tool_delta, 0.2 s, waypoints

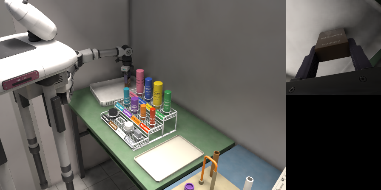R -101 893 1733, 1 100 1, 34 -1 94, 50. Base. Camera 958, 0 51 86, 100 -1 0

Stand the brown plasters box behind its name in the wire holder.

R499478475500500507496
